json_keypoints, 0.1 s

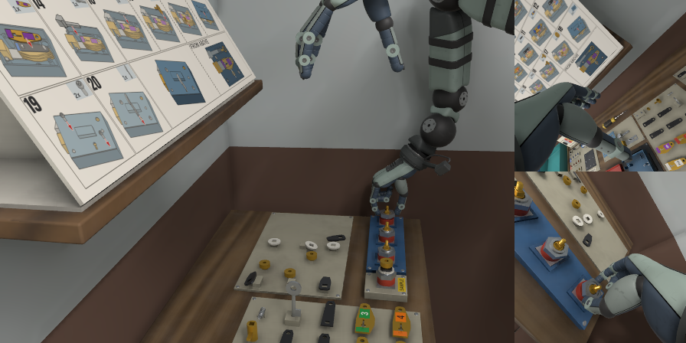R 367 -431 846, 0 0 -100, 100 -6 0, 16, tips 13 20 104, 13 61 105, 5 37 62, -9 34 55. L 487 21 1233, 0 0 -100, -100 0 0, 81, tips 13 10 103, 18 -89 104, 3 -89 105, -11 -90 102. Base. Camera 537 585 1320, 10 -93 -34, -99 -9 -6
{"right": {"points": [367.7, -431.4, 965.7, 349.5, -430.4, 845.7, 385.3, -432.4, 845.6], "thumb": [12.7, 20.1, 104.2], "index": [13.0, 60.5, 105.2], "middle": [5.2, 36.7, 62.0], "ring": [-8.6, 33.5, 55.1]}, "left": {"points": [487.4, 20.6, 1353.1, 436.9, 20.8, 1233.2, 537.5, 20.8, 1233.0], "thumb": [12.6, 10.3, 103.3], "index": [17.7, -89.0, 104.3], "middle": [3.3, -89.5, 105.3], "ring": [-10.6, -90.1, 102.1]}, "base": [0.0, 0.0, 0.000]}

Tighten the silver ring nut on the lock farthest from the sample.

{"right": {"points": [368.7, -430.9, 965.7, 358.4, -429.8, 845.7, 378.3, -431.7, 845.6], "thumb": [13.7, 37.1, 99.2], "index": [15.0, 42.5, 100.2], "middle": [5.2, 36.7, 59.1], "ring": [-8.6, 33.5, 52.2]}, "left": {"points": [487.6, 20.8, 1353.1, 436.9, 21.1, 1233.2, 537.5, 21.1, 1232.9]}, "base": [0.2, -0.2, 0.000]}
